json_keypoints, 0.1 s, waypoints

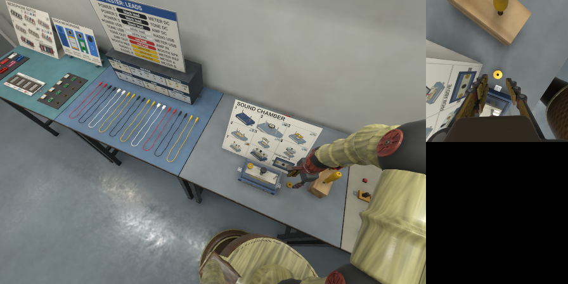R 487 86 84, 0 0 -100, -77 -64 0, 46. Base. Camera 29 232 987, 38 29 -88, 61 -79 0
{"arm": {"points": [487.3, 86.0, 204.0, 512.5, 107.0, 84.0, 461.9, 65.0, 84.0]}, "base": [0.0, 0.0, 0.000]}

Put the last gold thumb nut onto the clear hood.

{"arm": {"points": [488.4, 83.2, 171.9, 512.5, 105.2, 51.9, 464.7, 60.2, 52.0]}, "base": [0.1, 0.8, 0.000]}
